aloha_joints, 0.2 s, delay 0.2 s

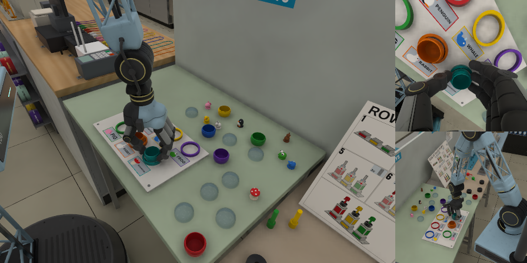R joints 0 31 -8 138 16 10 7, 493 -54 39, 3 -2 -100, 87 -49 4, 40, tips 0 -32 175, 30 25 176, 0 31 178, -30 28 177. Torso joints 530. Base. Camera 381 -567 548, 35 67 -65, 90 -44 2
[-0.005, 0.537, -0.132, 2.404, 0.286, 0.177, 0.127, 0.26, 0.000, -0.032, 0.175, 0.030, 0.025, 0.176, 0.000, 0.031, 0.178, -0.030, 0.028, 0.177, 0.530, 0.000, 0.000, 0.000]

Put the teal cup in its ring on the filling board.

[-0.004, 0.530, -0.134, 2.402, 0.284, 0.192, 0.127, 0.28, 0.000, -0.034, 0.176, 0.030, 0.027, 0.176, 0.000, 0.032, 0.178, -0.030, 0.030, 0.178, 0.530, 0.000, 0.000, 0.000]
